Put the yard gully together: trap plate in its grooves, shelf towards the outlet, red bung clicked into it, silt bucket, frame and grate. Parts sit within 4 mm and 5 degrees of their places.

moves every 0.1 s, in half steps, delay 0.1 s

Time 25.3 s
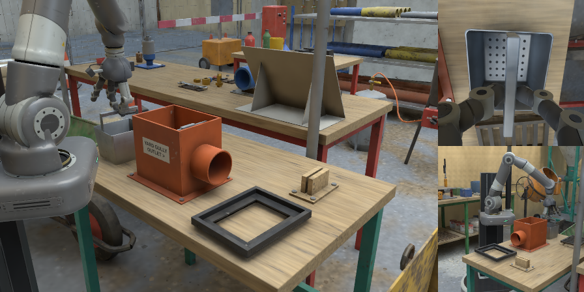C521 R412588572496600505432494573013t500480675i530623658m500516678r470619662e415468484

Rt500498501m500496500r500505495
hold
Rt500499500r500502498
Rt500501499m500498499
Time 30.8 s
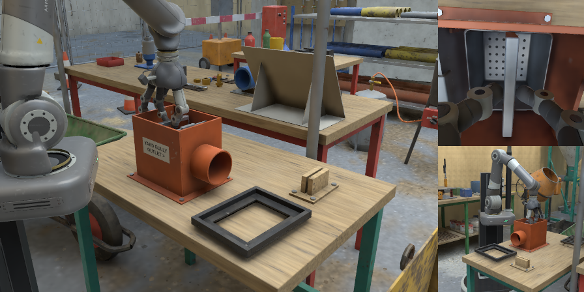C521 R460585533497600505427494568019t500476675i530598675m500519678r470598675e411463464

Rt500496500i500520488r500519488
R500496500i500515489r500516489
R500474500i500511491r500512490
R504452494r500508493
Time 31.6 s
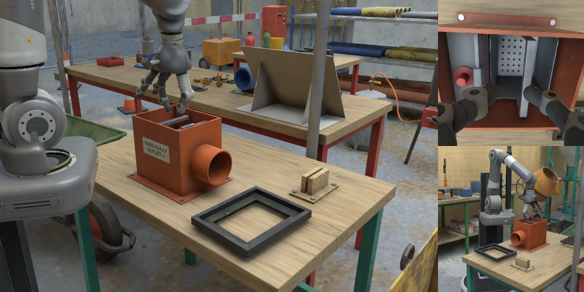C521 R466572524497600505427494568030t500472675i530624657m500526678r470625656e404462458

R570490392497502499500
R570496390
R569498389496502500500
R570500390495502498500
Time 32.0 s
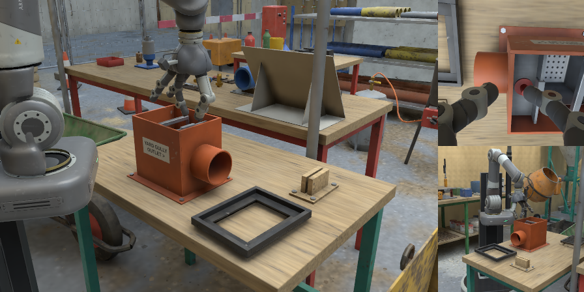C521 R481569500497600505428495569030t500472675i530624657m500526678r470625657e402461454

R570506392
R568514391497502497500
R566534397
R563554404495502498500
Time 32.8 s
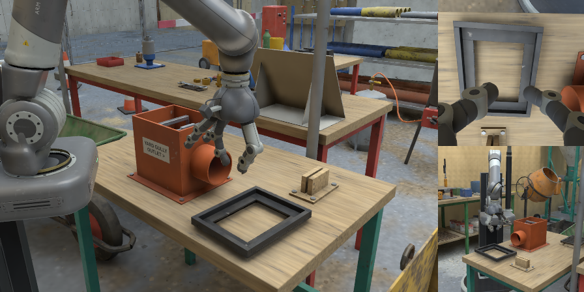C521 R508592458499600501430498571030t500472675i530624657m500526678r470625657e428466456

R514570478e549518507
R509546485
R504522494499500498500
hold
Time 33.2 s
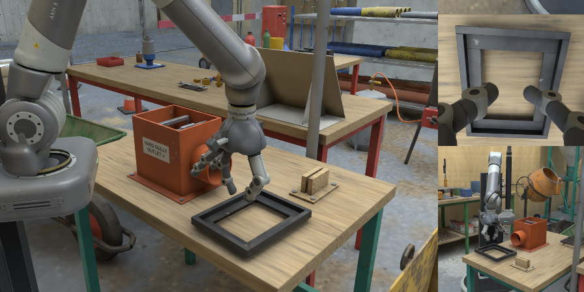C521 R510603454500600500430499572030t500472675i530624657m500526678r470625657e436469457

hold
hold
R500502500t500499501
Rt500486504i500499501m500514503r500499501
Rt500455503i500498501m500541502r500497501
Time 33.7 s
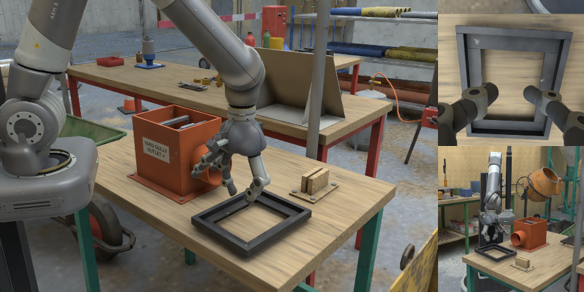C521 R510603455500600500430500571030t500472675i530624657m500526678r470625657e436469457

Rt500427491i500496503m500567494r500500499
Rt500427480i500495502m500568486r500496501
Rt500447477m500552480r500497501
Rt500471483m500530484
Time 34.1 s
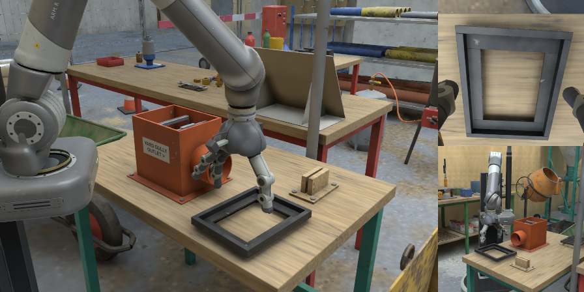C521 R510603455500600500430500572152t500401669i530619660m500598673r470621659e436469457

hold
Rt500494495
Rt500496496
hold
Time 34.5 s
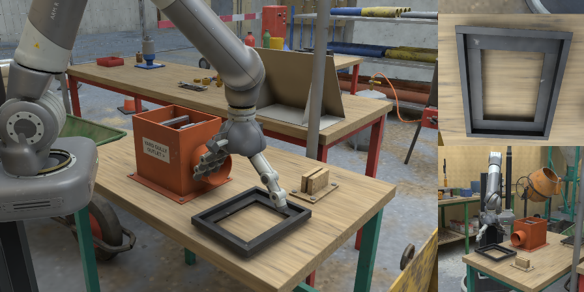C521 R510603455500600500430500572152t500383658i530617661m500618661r470619660e436469457

R501502502t500502502i500498501m500497501r500496502
R509516509t500505504i500497502m500498502r500497502
R517532519t500503503i500499501m500497501r500497501
R527550527t500505504i500496502m500497502r500497502
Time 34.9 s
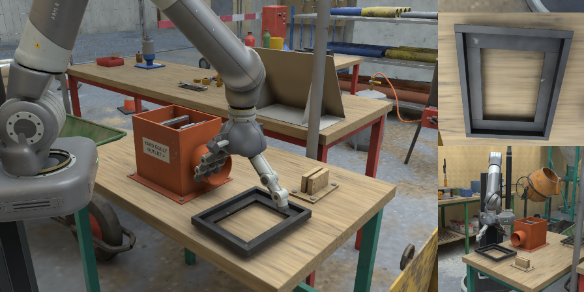C521 R511605455500600500430500572152t500382657i530615662m500616661r470616661e437470458

R532562532t500500501i500500499m500499500r500499500
R525562526t500499500i500501500
R516554517t500503503i500496503m500496502r500496503
R508542508t500507506m500490507r500495504
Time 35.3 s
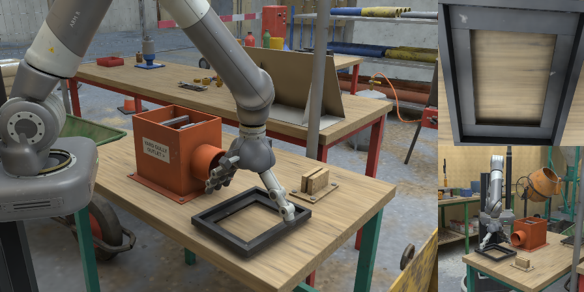C521 R517617462499600500430500572152t500384659i530614662m500615662r470613663e449476461

R503532503t500508506i500491506m500495503r500495504
R500518500t500507505i500496502m500496503r500495504
Ri500497502m500498502r500497502
Rt500510506i500495503m500494504r500494503
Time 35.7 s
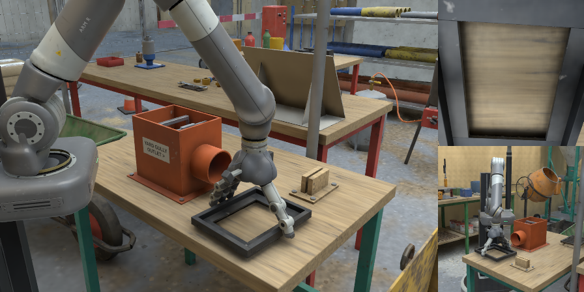C521 R518625463500600500430500572152t500391665i530607667m500608667r470608667e454480462

Rt500502502i500499501m500498501r500497502
Rt500509505i500496502m500495502r500494504
Rt500523510i500488505m500488505r500487506
Rt500539513i500480508m500481508r500479508
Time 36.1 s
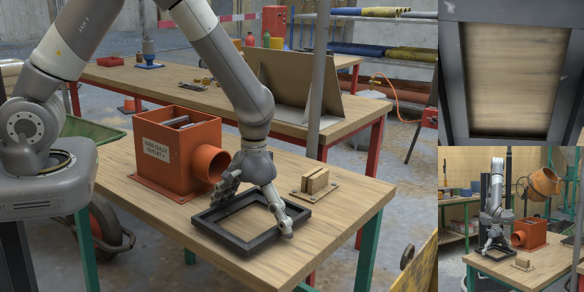C521 R518624463500600500430500572152t500395668i530604669m500604669r470604670e454479462

Rt500539513i500481508m500481508r500479508
R500498500i500481508m500481508
R500478500r500479509
R500450500500502500500m500480508
R501414502500504500500
R499386503500506500500
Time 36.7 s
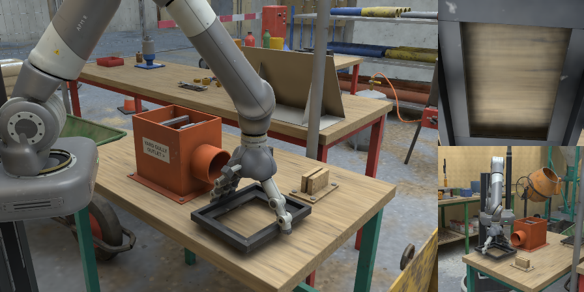C521 R518617463500600500431500572152t500397669i530603669m500603669r470603670e448475461

R499372503500512500500
R496370506501518502500
R495370509501526502500
R490372513500536500500
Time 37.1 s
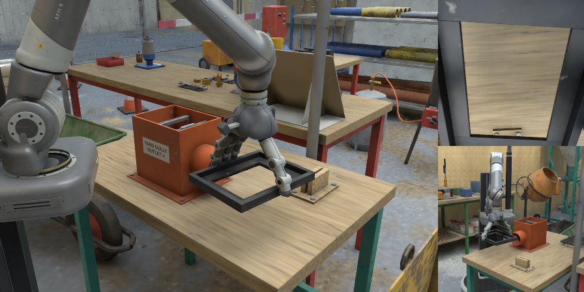C521 R517594463500600500437500578152t500397669i530603669m500603669r470603670e435469459

R473384534498550501500
R456406559499560503500
R438438582501560502500
R426466594500558500500
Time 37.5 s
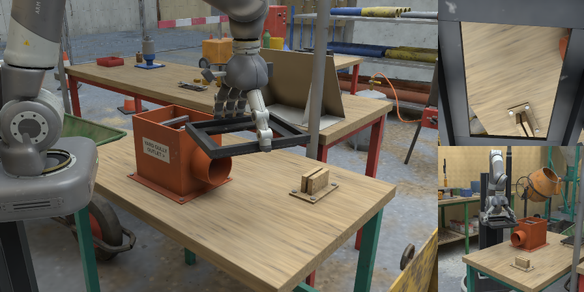C521 R510568473500600500475500597152t500397669i530603669m500603669r470603670e416463457

R421486598500554500500
R422496600501550502500
R422500600501548502500
R419502599503548501500
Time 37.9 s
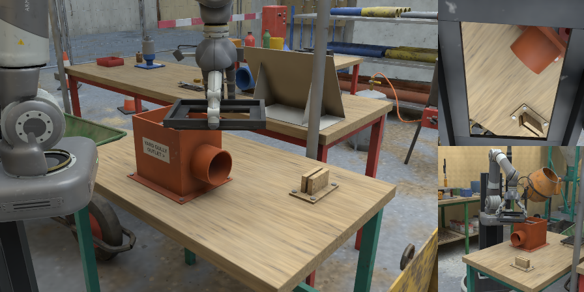C521 R494565492501600499512501599152t500397669i530603669m500603669r470603670e409462456

R419506599503550501500
R423512598503550501500
R432514589503544501500t500536513i500480509m500479509
R440512577501536502500
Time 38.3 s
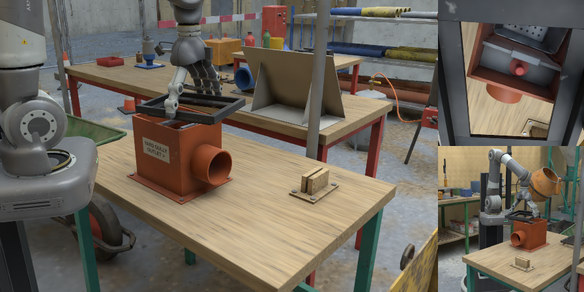C521 R477567514501600499549500587152t500397669i530603669m500603669r470603670e405462457

R454510555501528502500
R472506536503518501500
R488500516502508499500t500538513m500481508r500481508
hold
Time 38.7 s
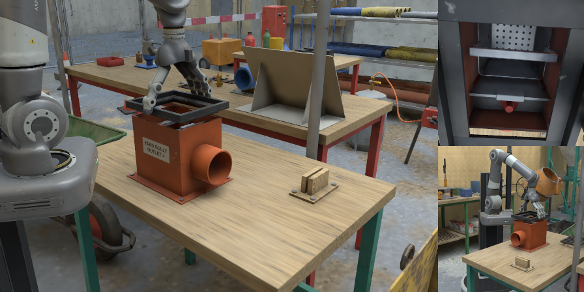C521 R466570527500600499567501574152t500396669i530602670m500602670r470602671e406462459

R500498500
hold
R499500498503500501500
R499510498
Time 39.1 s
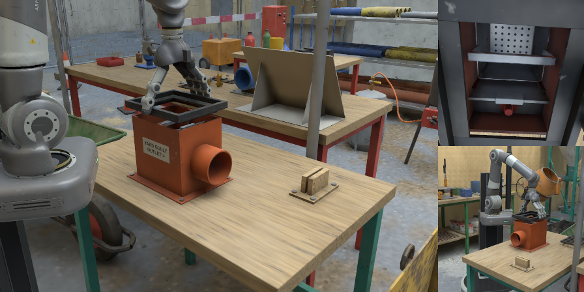C521 R466570528500600500568500574152t500396669i530602670m500602670r470602670e406462460

R501520497502500504500
R502522499
R500518500
R497516499
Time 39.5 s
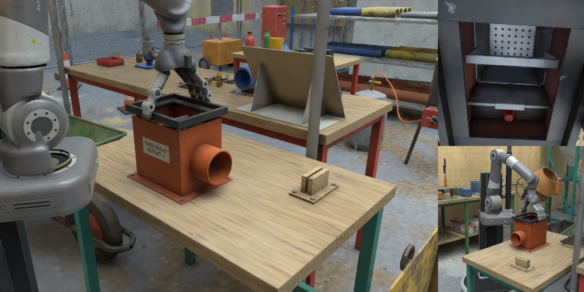C521 R466574527498600501568501574152t500396669i530602670m500602670r470602670e407462461

R499514498
R500508500
hold
hold
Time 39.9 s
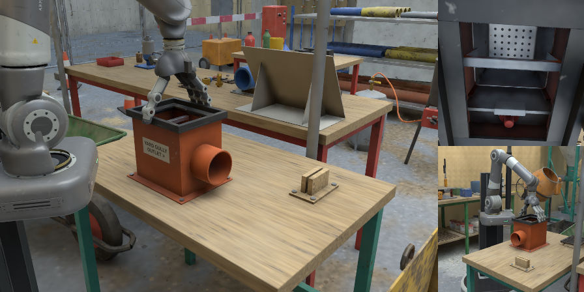C521 R466577527499600501568500574152t500396669i530602670m500602670r470602670e408462462

Rt500518508i500491504m500490504r500491504
Rt500499500i500500501m500500501r500500501
Rt500499499i500502499m500502499r500501499
Rt500498498i500502498m500503498r500502498
Rt500498498i500503497m500503497r500503497
Rt500492493i500508494m500508494r500508494
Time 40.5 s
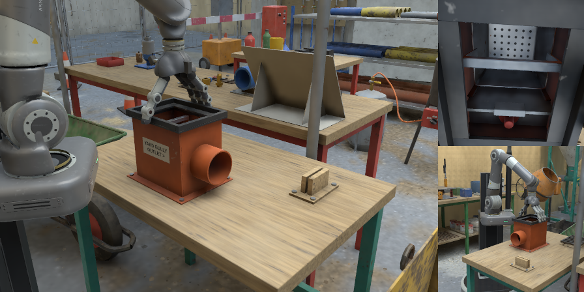C521 R466577527499600501568500574152t500393667i530605669m500605668r470605669e408462461

Rt500492493m500507495
Rt500494495i500504497m500504497
R500494500t500497498
R500474500t500499500
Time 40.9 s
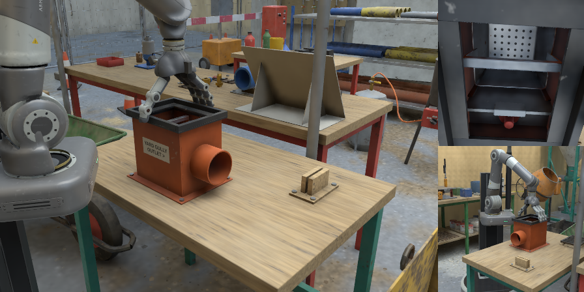C521 R466577527498600501568500574152t500386660i530611664m500611664r470612663e408462461

R500448500i500501500m500501500
R499414507500496500500
R498394521500490500500t500504504i500496504m500496504r500496504
R493408558498478501500t500512509i500489508m500488508r500488509
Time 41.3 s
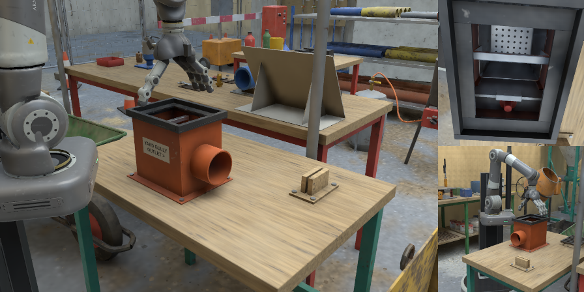C521 R466563529499600501566500575152t500385661i530612664m500612664r470612663e405462459

R487436593498464501500t500513510i500490507m500490507r500488509
R484468621498456501500t500514510i500486509m500486509r500486509
R480486629498452501500t500513508i500487507m500489507r500488507
R480496633500452500500t500515506i500488506m500489506r500488505e551524587
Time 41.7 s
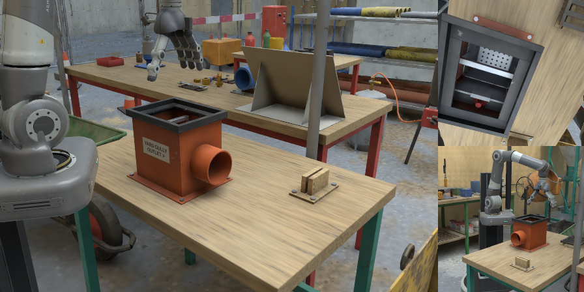C521 R463550549498600500543501590152t500398671i530599673m500599673r470598674e410463465

R480502633502450499500t500513504i500489504m500489504r500489503
R479508632502448499500i500491502m500490502
R482520628502448499500t500500501
R483546619502444499500t500497500i500498500r500499500
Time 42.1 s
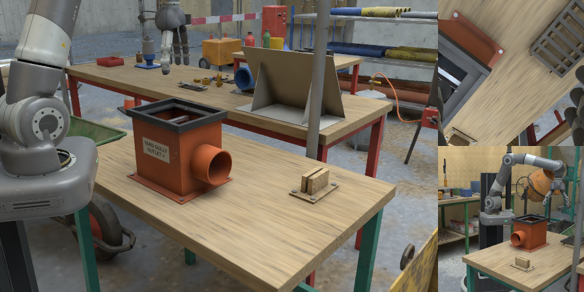C521 R458551578499600499506502600149t500413676i530585678m500585678r470585678e421470485

R483572604502442499500t500502500
R486598578502444499500t500506502i500498501m500498501r500497501
R492618556502446499500t500502500i500500499m500501500r500499500
R495628539504448498500t500504501i500497501m500497501r500497501
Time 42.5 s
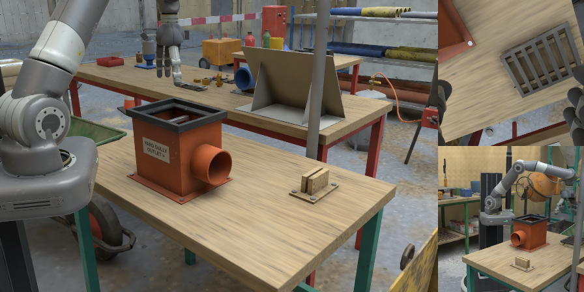C521 R455572600499600497459502591146t500414677i530583679m500583679r470583679e431486508

R496628530504450498500t500512504i500493502m500493502r500493502
R495618524502456499500t500500499i500501500m500501500r500501500
R498604521502462499500t500497498r500503499
R498578514503472501500
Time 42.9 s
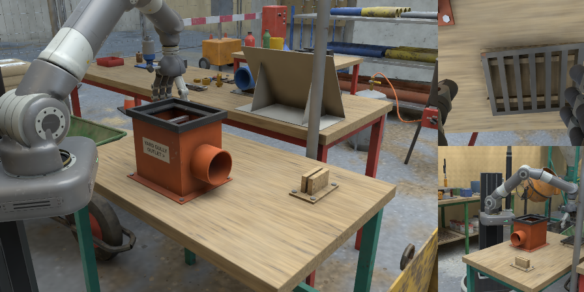C521 R454595605501600498433502574139t500419678i530581679m500581679r470581679e435493514

R498550510503480501500m500502499
R500524504
R500508500502498499500
hold
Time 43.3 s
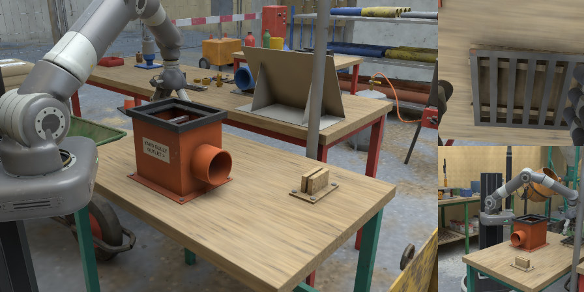C521 R453605607500600499425501566146t500415676i530583678m500584678r470584678e438499518

hold
R513516514498500496500
R526532530496500495500
R529550535496500495500
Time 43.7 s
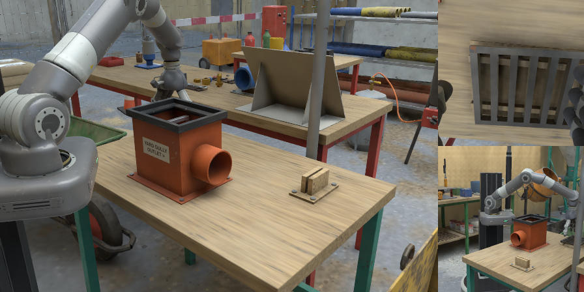C521 R455607609502600498425503566146t500414676i530583678m500584678r470584678e438500519

R525556533496500495500
R516550517
R505542507
R500534500
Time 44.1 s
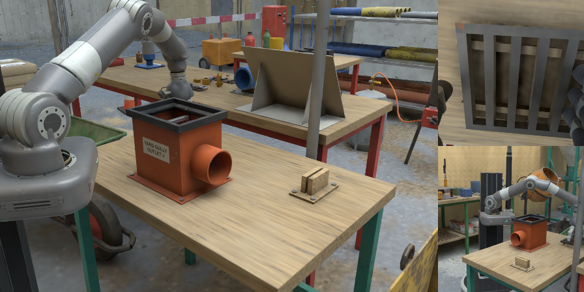C521 R460618615504600495425507566147t500414676i530584678m500584678r470584678e438513528

R499528498
R500518500
hold
R500502500499500498500
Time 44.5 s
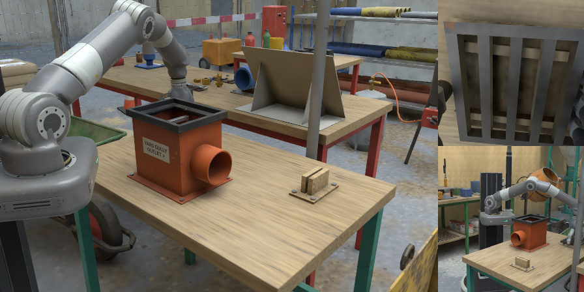C521 R460623615504600496425506566146t500414676i530584678m500584678r470584678e439515529

hold
Rt500504500
Rt500512500
hold
Rt500506500
Rt500510504i500490503m500490503r500490503
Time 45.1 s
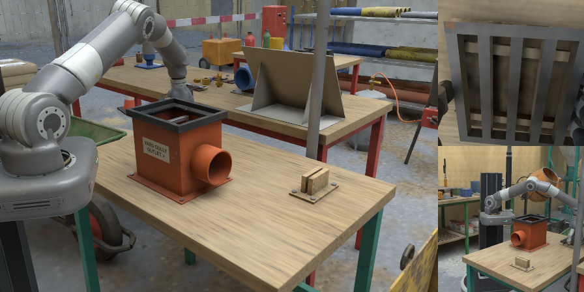C521 R460623615504600496425506566140t500421676i530585678m500585678r470585678e439515529

Rt500527505i500480505m500480505r500480505
Rt500542503i500473505m500473505r500473505
Rt500544502i500476504m500476504r500476504
R499498498
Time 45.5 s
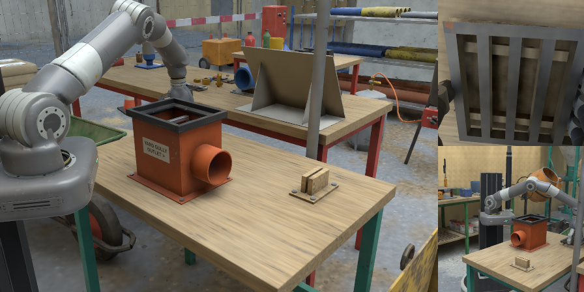C521 R460623615504600496425506566137t500421677i530581679m500581679r470581679e439515529

R501476497
R501446493
R502402486
R503368477
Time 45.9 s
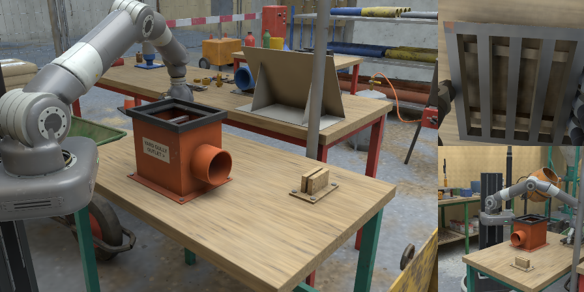C521 R460618614505600494425508565137t500421677i530581679m500581679r470581679e438510526

R505346472
R504346470501502502500
R503352468
R504360459501502502500
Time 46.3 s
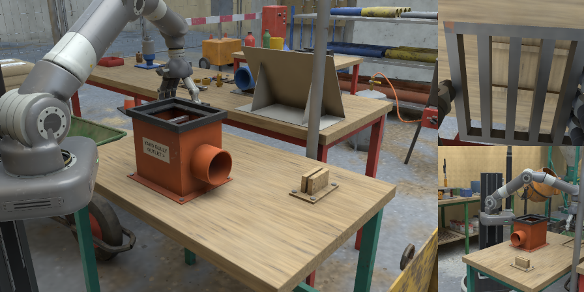C521 R461592609506600494425509566137t500421677i530581679m500581679r470581679e435498519

R509370441
R510386419501502502500
R513416396
R515444380501502502500
